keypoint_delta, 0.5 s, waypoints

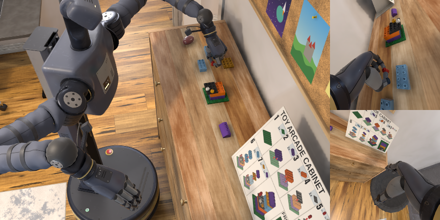R -170 910 469, 0 100 0, 98 0 -22, 96, tips 15 -12 123, 21 106 124, 4 106 125, -13 107 122, -28 104 102. L 177 1164 1247, 0 100 0, -53 0 85, 3, tips 18 -33 106, 18 -59 108, 7 -43 65, -10 -40 58, -21 -41 53. Base. Camera 1187, -3 77 64, 100 4 0

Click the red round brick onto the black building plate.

R500500500 L474442422503499490507499506t501491496i502510495m500499499r499499499l500499499 B500500500
